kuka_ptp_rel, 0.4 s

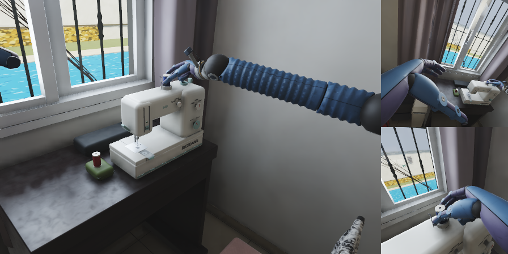R joints 70 47 -63 68 32 -35 103, 1060 -482 324, 70 43 -57, 62 -77 17, 27, tips 15 24 145, 24 65 142, 6 66 143, -9 36 58. L joints 51 31 -12 123 52 -83 82, 692 158 566, 27 -84 -48, -96 -27 -7, 116, tips 15 27 139, 23 -111 142, 6 -111 142, -11 -111 137. Torso joints 411. Camera 351 210 623, 57 -69 -45, -74 -66 7

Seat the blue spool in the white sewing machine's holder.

R: GRIP(30.4)
R: SET_thumb({thumb_x 0.2, thumb_y -3.5, thumb_z 0.0})
R: SET_index({index_x 0.6, index_y 4.3, index_z 0.8})
R: SET_middle({middle_x 0.0, middle_y 2.7, middle_z 0.5})
